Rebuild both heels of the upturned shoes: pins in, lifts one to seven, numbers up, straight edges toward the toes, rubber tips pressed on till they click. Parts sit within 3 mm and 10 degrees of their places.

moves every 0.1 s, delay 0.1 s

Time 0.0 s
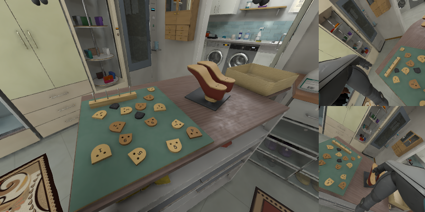C536 R551488308500600500478500597096t515488623i521606624m504606625e605493275 L437487325500600500523500403096t515512623i521394624m504394625e416486253 E487535

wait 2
R500501500 L500501500
Re503498499 Le496497499
Re505496498 Le494495498
R500500500e506494498 L500500500e493493497
Re507494498 Le492493497
Re508493497 Le492491496
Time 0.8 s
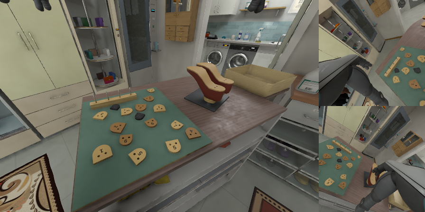C536 R551492310500600500478500597096t515488623i521606624m504606625e607494276 L437491327500600500523500403096t515512623i521394624m504394625e413487254 E487535

Re508492496 Le491490496
R500501500e509491495 L500501500e491489495
Re509490495 Le491489495
Re509490495 Le492488495
Re508490495 Le492488495
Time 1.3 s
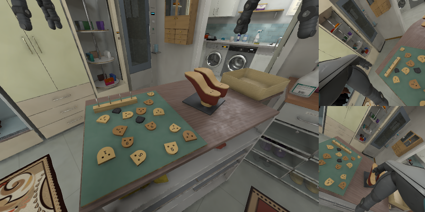C536 R549503315500600500478500597096t515488623i521606624m504606625e611500279 L436502332500600500523500403096t515512623i521394624m504394625e408492256 E487535

Re508490495 Le493488496
Re508489495 Le493488496
Re508488495 Le493487496
Re508488495 Le493486495
Re507487494 L500500500e494486495
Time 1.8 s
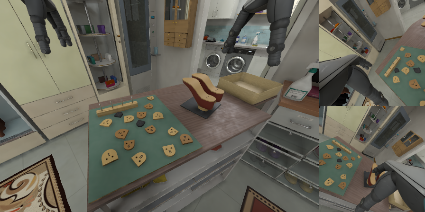C536 R548515320500600500478500597096t515488623i521606624m504606625e614506281 L434514337500600500523500403096t515512623i521394624m504394625e403497259 E487535

R500500500e507488494 Le495487496
Re506488495 L500500500e495488496
Re506489496 Le495488496
Re505490496 L500499500e496489497
Re504492497 Le497491498
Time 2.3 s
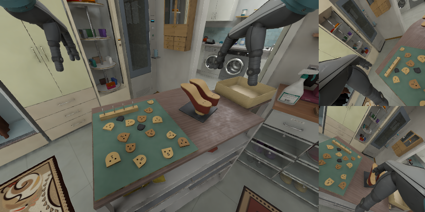C536 R547526324500600500477500597096t515488623i521606624m504606625e616511282 L433524341500600500523500403096t515512623i521394624m504394625e399501261 E487535

R500499500
Re502495498 L500499500e499495498
Le499495498
hold
hold
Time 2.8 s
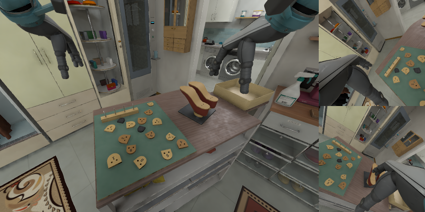C536 R547530325500600500478500597096t515488623i521606624m504606625e617512283 L433528342500600500523500403096t515512623i521394624m504394625e398502261 E487535

hold
hold
hold
hold
Lm500502500
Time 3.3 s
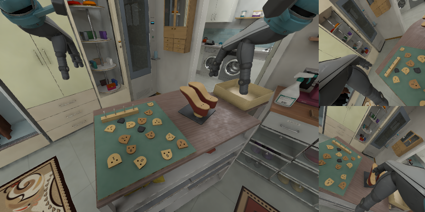C536 R547530325500600500478500597096t515488623i521606624m504606625e617512283 L433528342500600500523500403096t515512623i521394624m504394625e398502261 E487535

Li498500500m500519499
Li496500500m500544485
Li495500500m501554462
Lm502540457
Li498500500m502517470
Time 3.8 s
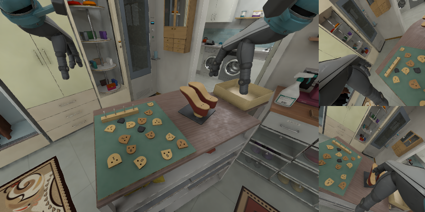C536 R547530325500600500478500597096t515488623i521606624m504606625e617512283 L433528342500600500523500403073t515512623i516395624m505452591e399502261 E487535

Lm501504488
Lm500501494
Lm500500495
B501497499
B505491498
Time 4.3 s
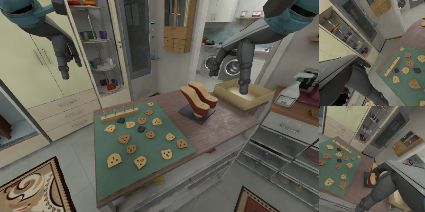C536 R547529325500600500478500597096t515488623i521606624m504606625e617512283 L433528342500600500523500403072t515512623i515394624m506456575e399502262 E487535

B509482496
B514473494
B518464492
B521457490
B524451489
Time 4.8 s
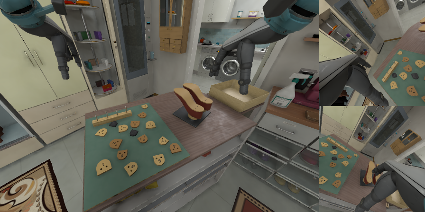C536 R547529325500600500478500597096t515488623i521606624m504606625e617512283 L433528342500600500523500403072t515512623i515394624m506456574e399502262 E487535

B527446488
B529443487
B529441487
B529440486
B529440486
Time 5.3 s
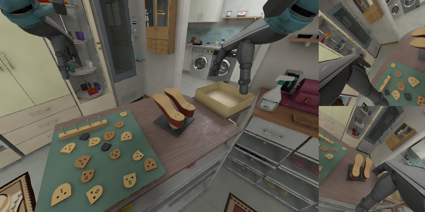C536 R547530325500600500478500597096t515488623i521606624m504606625e620512284 L433528342500600500523500403072t515512623i515394624m506456574e402502264 E487535

B528443487
B527447488
B524451489
B521457491
B518465492
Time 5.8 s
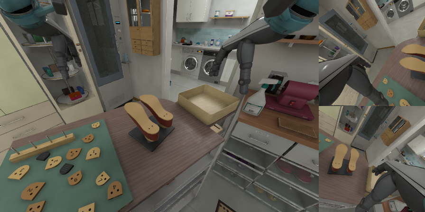C536 R547530325500600500478500597096t515488623i521606624m504606625e616512282 L433528342500600500523500403072t515512623i515394624m506456574e398502261 E487535

B514473493
B509481496
B505490498
hold
hold
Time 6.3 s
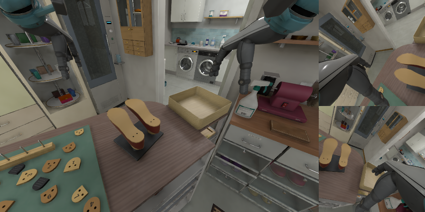C536 R547530325500600500478500597096t515488623i521606624m504606625e616512282 L433528342500600500523500403072t515512623i515394624m506456574e398502261 E487535

hold
hold
hold
hold
hold
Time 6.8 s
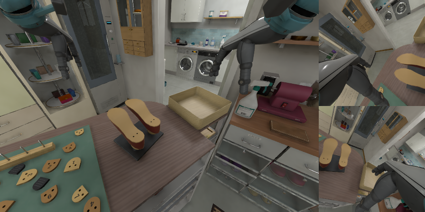C536 R547529325500600500478500597096t515488623i521606624m504606625e617512283 L433528342500600500523500403072t515512623i515394624m506456574e399502261 E487535

E502500
E518504
E548511
E581519
E607525
E615527
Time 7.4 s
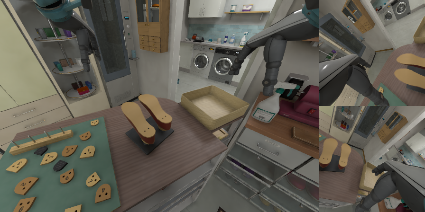C539 R567528313500600500500500600096t515488623i521606624m504606625e626511256 L460527355500600500500500400072t515512623i515394624m506456574e408501284 E500538

E605524
E578518
hold
hold
hold
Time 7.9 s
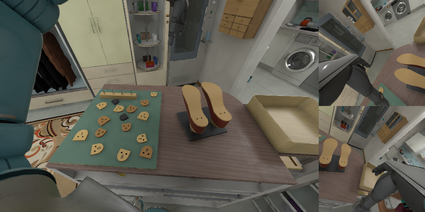C545 R597526276500600500544500590096t515488623i521606624m504606625e625509199 L521525362500600500456500410072t515512623i515394624m506456574e443499321 E526544

hold
hold
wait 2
R505500499 L495502503t500495501i500504501
R511500497 L490506507t500490502i500510502
R522500495 L482516513500501500500t500488501i500512501
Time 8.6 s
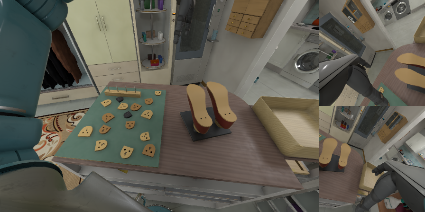C545 R600526275500600500545500589096t515488623i521606624m504606625e625510197 L519525363500600500455500411064t515507624i516400625m506456574e441500322 E527545

R531500493 L475526517t500489499i500513495
R539500491 L469536521500502500500t500490494i500511491
R542500490 L466542524500503500500t500489488i500511484
R540500491 L465546525500503500500t500489484i500511487e467526502
R534500493 L465547524500503500500t501490487i501510492e470525500
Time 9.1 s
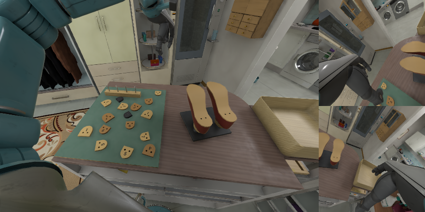C545 R619526270499600500545500589096t515488623i521606624m504606625e627518190 L504545374500600500452500412034t516488613i516422610m506456574e426512325 E527545

R524500495 L465547524500503500500t501489493i501510498e473526499
R515500496 L465547524500503500500t501490498i501510500e476525498
R507500498 L465547524500503500500t501489500i501505500
L466547523500503500500t500495500i500501499
L466548523500503500500t500500499i501505498m500500499
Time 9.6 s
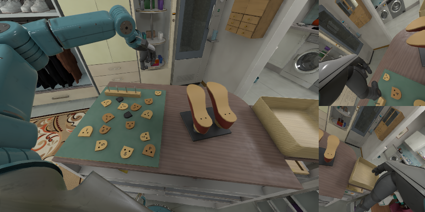C545 R627526269500600500545500589096t515488623i521606624m504606625e627520189 L484572388500600500446500416013t517473607i517433607m506456574e414526324 E527545

L466548524500503500500t500504499i500503500m500500501
L466547523500503500500t500499500m500500501
L467545522501503500500
L471540520501502500500t500496500
L476533517500502500500t500494498i501507497m500500498e502510501
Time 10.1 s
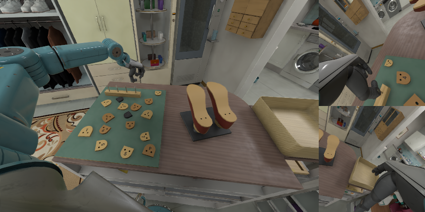C545 R627526269500600500545500589096t515488623i521606624m504606625e627520188 L467596399500600500442500419010t517471606i518436608m506457575e410537323 E527545

L483522512500501500500t501499500i500500499m500500499e503506502
L490512508i500498500
L495506503m500500501
Li500499501
hold
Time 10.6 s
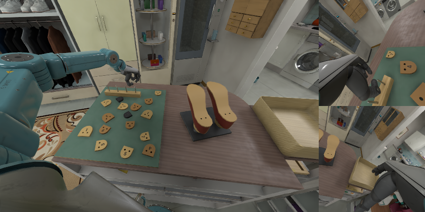C545 R627526269500600500545500589096t515488623i521606624m504606625e627520189 L463600402500600500442500419010t518471607i518435608m506457574e411539323 E527545

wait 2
L501505500
L501511500
L500519500
L499523500
L500520501
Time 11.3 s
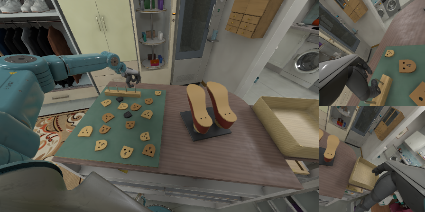C545 R627526269500600500545500589096t515488623i521606624m504606625e627520189 L463606402500600500441500419010t518471607i518435608m506457574e412542324 E527545

L500514500
L500508500
hold
hold
hold
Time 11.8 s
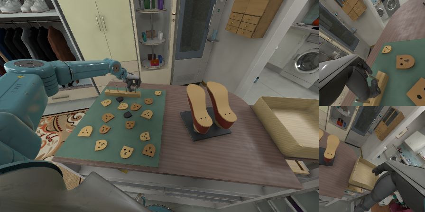C545 R627526269500600500545500589096t515488623i521606624m504606625e627520189 L463611402500600500442500419010t518471607i518435608m506457574e412543324 E527545

Lt499495500i500505500
L500501500
Lt500496500i501505500
Li501505500
Lt500498500i500505500
Lt500498500i500505500
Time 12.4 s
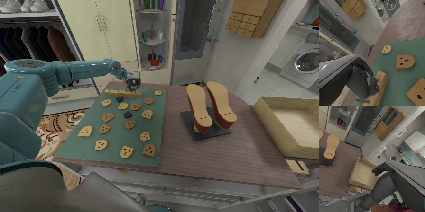C545 R627526269500600500545500589096t515488623i521606624m504606625e627520189 L463612402500600500442500419000t517465607i519444608m506457574e412544324 E527545

Lt500497500i500505500
Lt500497500i501505500
Lt500501499i500501499
Lt501499498i501502498m500500499
L500499500t501496497i501504497m500500497
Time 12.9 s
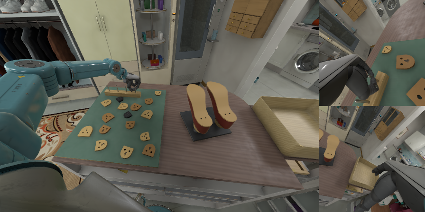C545 R627526269500600500545500589096t515488623i521606624m504606625e627520189 L463612402500600500442500419000t518465606i519447608m506457574e412543324 E527545

L500494500i501503498
L500489500i500504498m500500497
L500483500m500500497
L501479499t500497499i500503499m500500497
L503480497m500500497
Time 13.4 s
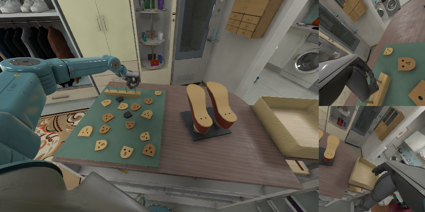C545 R627526269500600500545500589096t515488623i521606624m504606625e627520189 L463605402500600500442500419000t518464606i519447608m506457569e411541323 E527545

L507482494m500500497
L517483486e496488497
L528481478m500499498
L537479471
L541478467500499500500
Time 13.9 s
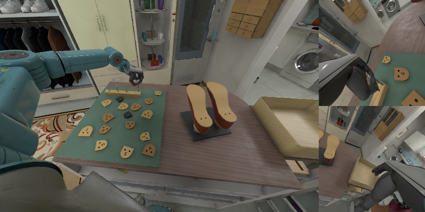C545 R627527269500600500545500589096t515488623i521606624m504606625e627520189 L474595393500600500442500419000t518464606i519447608m507456565e410536323 E527545

L543477465
L544477465m500500501e511486505
L544478465499499500500e516485507
L544478465499498500500e520485508
L544478465e522485508
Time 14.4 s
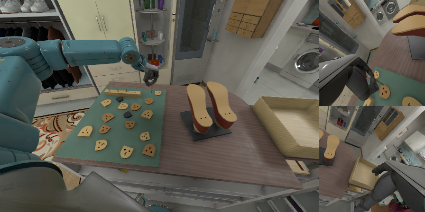C545 R627526268500600500545500589096t515488623i521606624m504606625e627520189 L497583375500600500443500418000t518464606i519447608m507456566e416529325 E527545

L544479464e526485508
L544480464500499500500e530485508
L545481464e535483507
L546483464
L546485463499499499500
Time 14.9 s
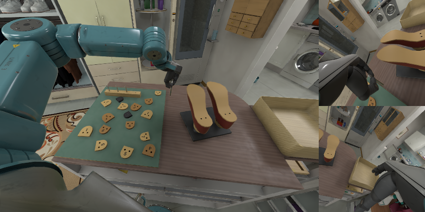C545 R627526269500600500545500589096t515488623i521606624m504606625e627520189 L523572354500600500445500417000t518464606i519447608m507456566e433520329 E527545

L546488463
L545492463500499500500e547488499
L543499465e547489496
L539507469500499500500
L529518477
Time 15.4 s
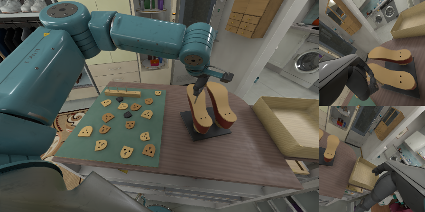C545 R627526269500600500545500589096t515488623i521606624m504606625e627520189 L545571336500600500446500416000t518464606i519447608m507456566e457515329 E527545

L518525485
L508522493
L503515498
L501508500
hold
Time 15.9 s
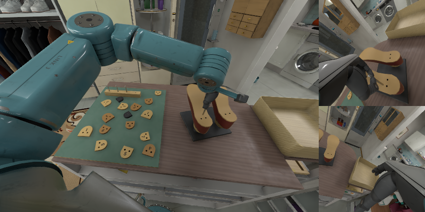C545 R627526269500600500545500589096t515488623i521606624m504606625e627520189 L549580333500600500447500415000t518464606i519447608m507456566e464520329 E527545

hold
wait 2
L499504499502500498500
L498508498504500496500
L497510498505500495500
L497509498504500496500e497502501
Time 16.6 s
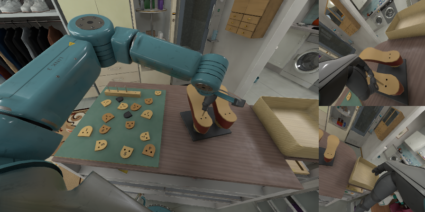C545 R627526269500600500545500589096t515488623i521606624m504606625e627520189 L548582333504600504447505416000t518464606i519447608m507456566e463522329 E527545

L499508499502500497500
L500507499501500499500t500498500i501504498
L500507500
L500506500
hold
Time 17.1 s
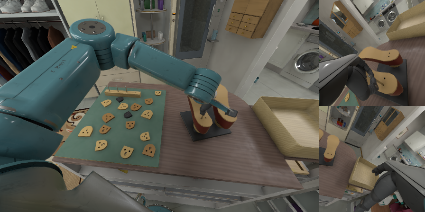C545 R627526269500600500545500589096t515488623i521606624m504606625e627520188 L548586332507600507447509416000t517464607i519448608m507456566e463524330 E527545

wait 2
Lt500499500i500501499
Lt500499500i500501500
Lt500501500i500499500
Lt500502500i500498500
Lt500503500i500497500
Lt500504501i500497500
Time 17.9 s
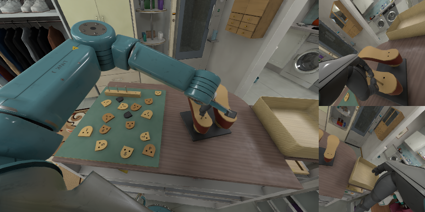C545 R627526269500600500545500589096t515488623i521606624m504606625e627520189 L548587332507600507447509416002t517467607i519445608m507456566e463524330 E527545

L500500500t500505500i499492500m500501503
Lt500502500m500501505
Lt500499500i499496500m500500506
Lt500498500
L500498500m500500503
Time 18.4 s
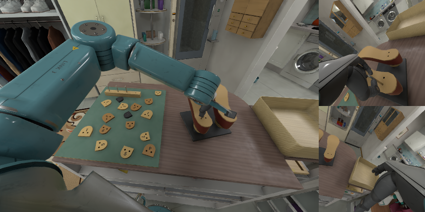C545 R627526269500600500545500589096t515488623i521606624m504606625e627520189 L548587332507600507447509416006t517468607i518438608m507456573e463524330 E527545

L500493500
L500488500499500501500
L500485501497500503500
L500486501495500505500
L500489501495500505500
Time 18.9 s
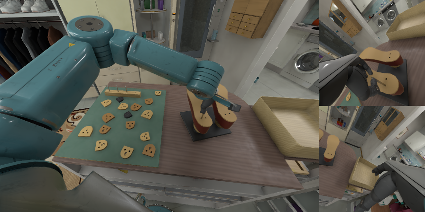C545 R627526269500600500545500589096t515488623i521606624m504606625e627520189 L548581332502600502447503415006t517468607i518438608m507457574e463521329 E527545

L500494500497500503500
L500498500
hold
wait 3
Lt500495500i500505500
hold
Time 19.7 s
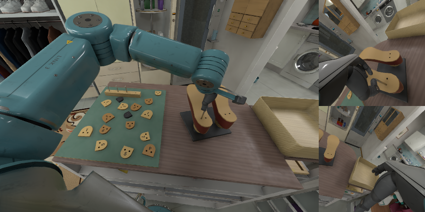C545 R627526269500600500545500589096t515488623i521606624m504606625e627520189 L548580332500600500447500416002t517466607i518441608m507457574e463520329 E527545

Li500505500
Li501505500
Li501505500
Lt500499499i501505499
Lt500497499
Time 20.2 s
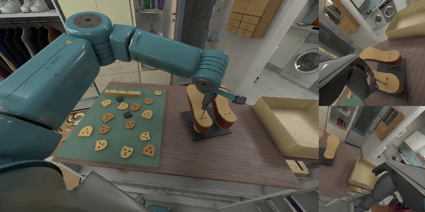C545 R627526269500600500545500589096t515488623i521606624m504606625e627520189 L548580332500600500447500416000t517463606i519448608m507457574e463520329 E527545

Lt500496500
L499502500t500496500i500501500
L499505501t500496500
L499509501t500499499i500502499
L499511500t501499498i501503498m500500497
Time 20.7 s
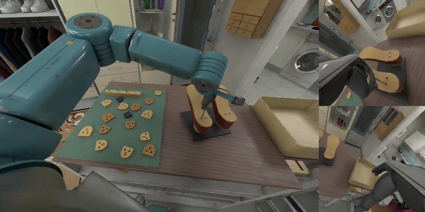C545 R627526269500600500545500589096t515488623i521606624m504606625e627520189 L547581333501600500447501415000t517459606i519448608m507457574e463521329 E527545

L499515500t501498499i501505498
L499518500e502506501
L498521500e502506501
L498522500
L499519500
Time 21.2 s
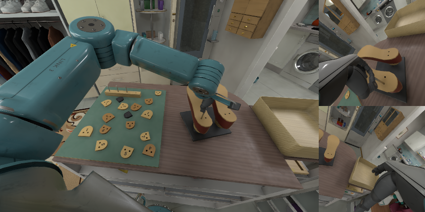C545 R627526269500600500545500589096t515488623i521606624m504606625e627520189 L548585333502600501447501416000t518459604i520448607m507457571e463522330 E527545

hold
L498514499499500502500
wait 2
L499506499t500499501i500503499
L500498499t500504502i499497500m500500502
L500492500t500509504i498490501m500500503
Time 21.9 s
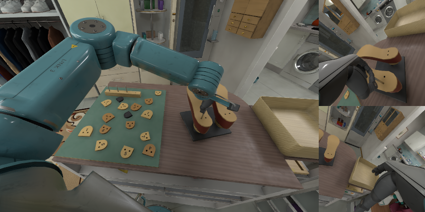C545 R627526269500600500545500589096t515488623i521606624m504606625e627520189 L547585333501600500447500415000t517459604i520448607m507457571e464522329 E527545

L498487501t500511502i498488501
L489485507
L478486516500501500500
L465491526500503500500i500498500e458497504
L455495533500504500500e447498502
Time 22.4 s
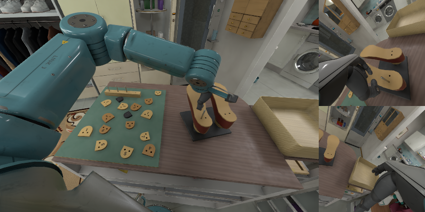C545 R627526269500600500545500589096t515488623i521606624m504606625e627520189 L541579337500600500446500416009t517471606i518436608m507457574e453520330 E527545

L450499536500504500500
L449502537500505500500
L449504537500506501500
L448506537500505501500
L448507537500505500500e455511487
